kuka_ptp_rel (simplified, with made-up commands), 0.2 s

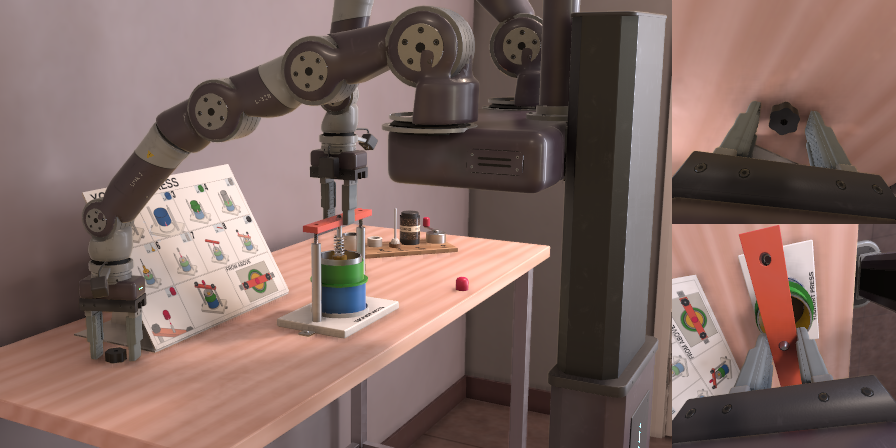R joints -17 31 32 107 0 10 -72, 369 -92 194, 0 0 -100, -100 0 0, 30. L joints 11 101 -3 38 0 43 -79, 572 288 16, 0 1 -100, 93 37 0, 54. Torso joints 938. Base. Camera -441 1308 506, 49 -85 -20, -86 -50 0

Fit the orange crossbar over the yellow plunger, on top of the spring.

R: PTP_REL {A1 -0.04, A2 1.73, A3 0.52, A4 -1.16, A5 -0.02, A6 -1.08, A7 0.07}
R: GRIP(20.1)
L: PTP_REL {A1 -0.01, A2 0.41, A3 -0.18, A4 -0.51, A5 0.00, A6 0.28, A7 0.00}
